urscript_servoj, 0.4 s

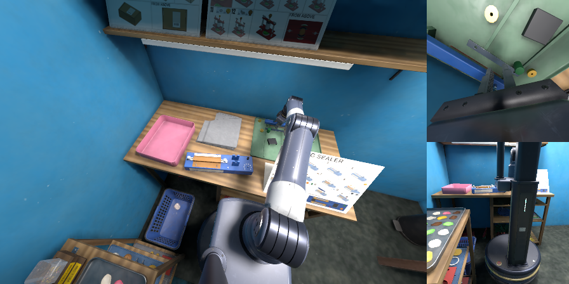R joints 10 87 20 2 68 -64, 749 -111 843, 10 2 -99, -79 60 -7, 22. Torso joints 590. Base. Head 14 56. Camera 11 170 1603, 54 14 -83, 24 -97 0
servoj([0.1729, 1.5216, 0.3429, 0.0423, 1.1790, -1.1115])
rq_move(204)
set_torso([0.590])
set_base([0.000, 0.000, 0.0000])
set_head([0.2454, 0.9769])

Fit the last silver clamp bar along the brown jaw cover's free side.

servoj([0.1726, 1.5022, 0.3539, 0.0227, 1.1837, -1.7023])
